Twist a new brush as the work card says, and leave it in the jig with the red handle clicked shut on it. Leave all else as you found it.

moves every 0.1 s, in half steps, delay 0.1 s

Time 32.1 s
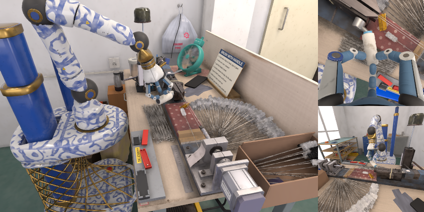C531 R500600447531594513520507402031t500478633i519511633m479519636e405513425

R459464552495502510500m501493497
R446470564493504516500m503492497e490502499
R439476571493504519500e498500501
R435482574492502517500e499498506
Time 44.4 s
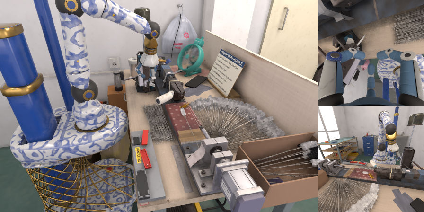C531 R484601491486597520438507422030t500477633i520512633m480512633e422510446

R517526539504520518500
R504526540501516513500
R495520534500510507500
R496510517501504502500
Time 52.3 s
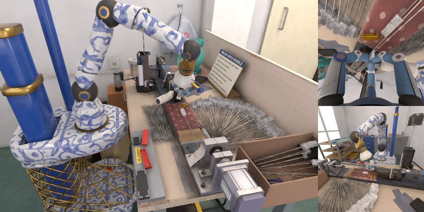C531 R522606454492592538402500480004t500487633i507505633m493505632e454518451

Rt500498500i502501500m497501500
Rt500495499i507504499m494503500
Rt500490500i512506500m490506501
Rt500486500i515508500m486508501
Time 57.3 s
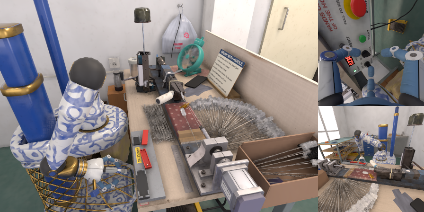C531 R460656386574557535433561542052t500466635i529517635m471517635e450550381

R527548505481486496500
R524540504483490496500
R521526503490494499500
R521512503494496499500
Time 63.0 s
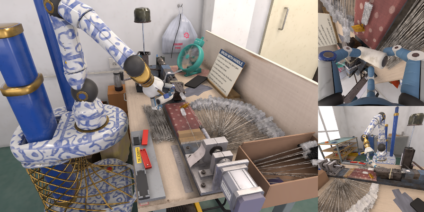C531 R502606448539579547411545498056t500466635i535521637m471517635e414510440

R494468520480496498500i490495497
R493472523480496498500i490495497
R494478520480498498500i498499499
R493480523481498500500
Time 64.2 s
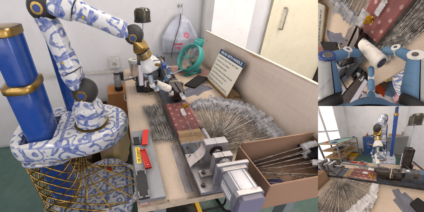C531 R499595459538592515412540475053t500466635i533516635m471517635e398512445

R493498516490498504500
R495500510
Ri493500499
R499500494504502500500
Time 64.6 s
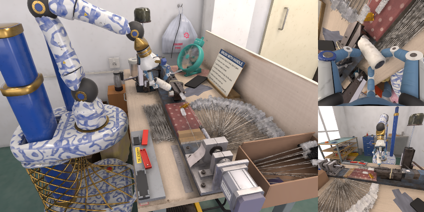C531 R498594462536593509412537471051t500466635i529517635m471517635e398512446

R496498486509502499500
R488492481509502499500
R480486479508502497500i501500500
R467476478i505500501
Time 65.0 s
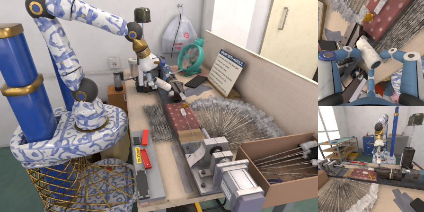C531 R497594460536592513412539473049t500466635i524517634m471517635e396512445

R460470478502500499500i506500501
R473480486
R492494495501500502500
hold
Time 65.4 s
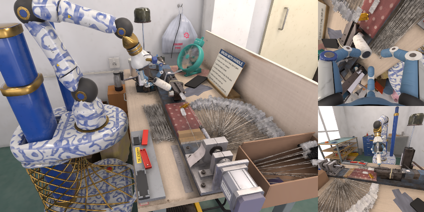C531 R490588456538591516412541475051t500466635i529517635m471517635e386516445

R500500500
R500500496t500503498i498499498m502499498
R507498477497502502500t500509498i493496498m507496498
R514494458495504503500t500512498i490494498m510494498
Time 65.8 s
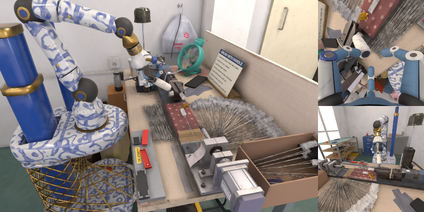C531 R490588456537591516412540475051t500466635i529517635m471517635e386516444

R529496444494506506500t500509499i491495499m509495499
R545502436492508510500i495497499m505497499
R568512446491506513500t500503499i499499499m501499499
R582520458494504513500t500507497i494497496m506497496
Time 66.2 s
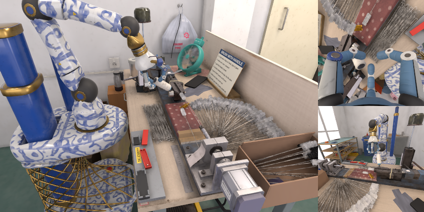C531 R496588444533594510409535478028t500478633i519511633m480511633e396512445

R591524464495504515500t500500501i498499500m502499500
R590526467495504515500t500502498i494497497m506497497
R585536473495504510500t500508494i486492491m514492491
R574544479497504507500t500502499i498498499m502498499
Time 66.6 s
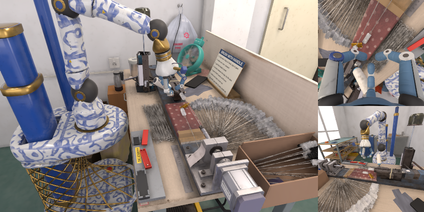C531 R512592436523597506405524479021t500482632i516510631m484510631e423510444

R555544489t500497503i505502504m495502504
R536540497
R517524501
R506508501499500498500
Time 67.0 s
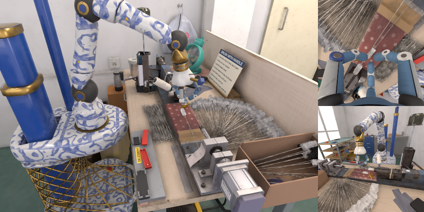C531 R527602432518598504404519480018t500482632i515508631m485508631e440513443

Rt500499500
hold
hold
hold
R502510499t500505500i496498500m504498500
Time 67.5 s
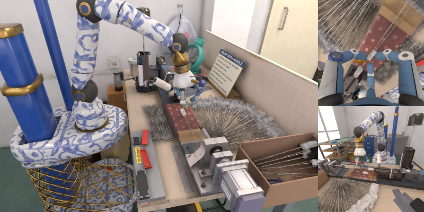C531 R528603432519598504404519480022t500480632i517509632m483509632e441513443

R503518501500502500500
R501518502t500505500i496498500m504498500
R500512500t500504500i496498500m504498500
R500508500t500504500i496498500m504498500
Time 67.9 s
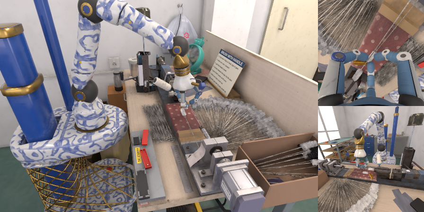C531 R528606432519598504404519481014t500485632i513508632m486508632e442513443

R500504500t500504500i496498500m504498500
Rt500504500i496498500m504498500
R500500500t500504500i496498500m504498500
Rt500504500i496498500m504497500
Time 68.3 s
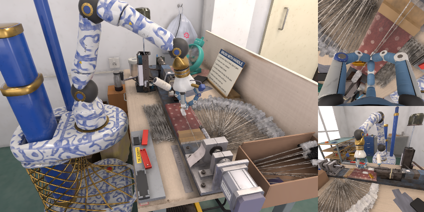C531 R528608432519598504404519481005t500490632i509505633m491505633e442514443

Rt500505500i496497500m504497500
Rt500501499i498499498m502499498
Rt500503497i496497496m504497496
hold
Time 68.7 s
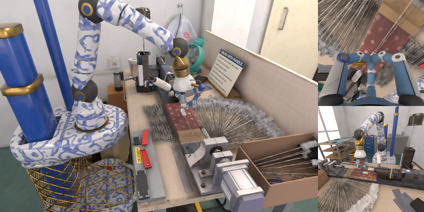C531 R528607432519598504404519481000t500493633i507504634m493504634e442514443

Rt500504497i495497496m506497496
Rt500504498
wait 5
R500498500
R500496500
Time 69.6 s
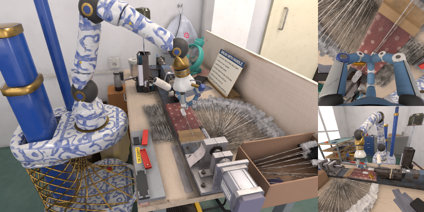C531 R528607432519598504404519481000t500492633i507504633m493504633e442514443

R500494500
R499492498
hold
R502498499
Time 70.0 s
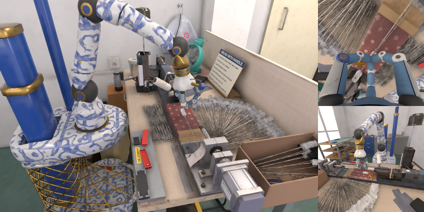C531 R528606432519598504404519481000t500493633i507504633m493504633e442513443

hold
hold
hold
R498486497
R493474488
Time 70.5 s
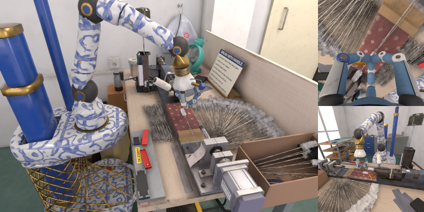C531 R528606432519598504404519481000t500493633i506505633m493504633e442513443

R474476467
R459488446
R449498430
R442510423
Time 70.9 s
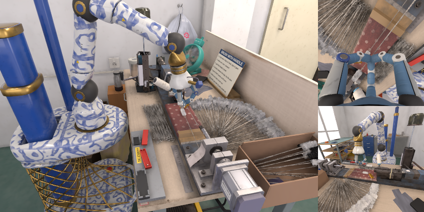C531 R523602425519598504404519481000t500493633i506505633m493504633e437512442

R441520421
R444528422498498501500
R453536421
R465540418
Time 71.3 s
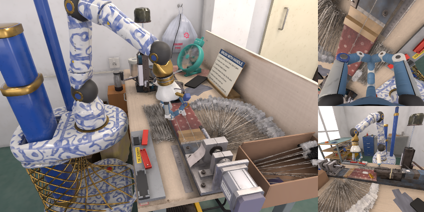C531 R510606408519598504404519480000t500493633i506505633m493504633e432511439

R482542415
R494544412
R499546411
R499544416
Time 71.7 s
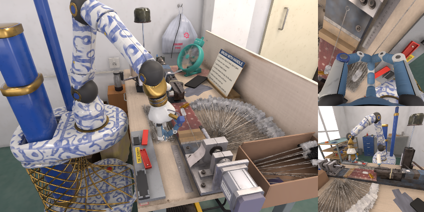C531 R505615389518598505404519480000t500493633i506505633m493504633e440514433

R499538434
R502534454
R503532470
R503532482
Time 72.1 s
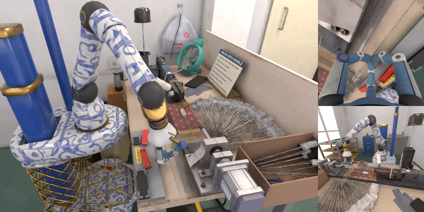C531 R505624374518598505404519480000t500493633i506505633m493504633e450519424

R502524492
R501516497
R500508500
hold
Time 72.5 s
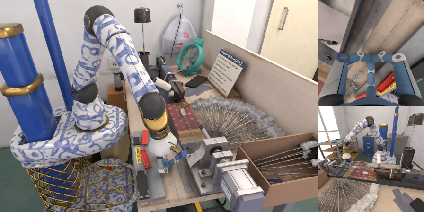C531 R506630371518598504404519480000t500493633i506505633m493504633e453521421

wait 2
Rm505497497
Rt500497499i501500498m499500498
Rt500485500i512506500m488507500
Rt500478501i520511500m481511500
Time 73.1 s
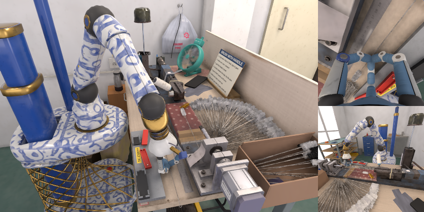C531 R506630371518598504404519480000t500492632i506504632m493504633e453521421

Rt500480502i518510501m482511501
hold
Rm495503500
Rt500499500
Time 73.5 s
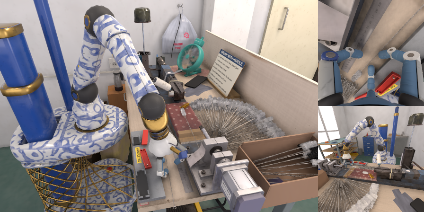C531 R506630372518598504404519480042t500470634i525514632m475515633e453521421

Rt500500499
hold
R500498500t500500499
R498482501t500500499
R490464504499498503500
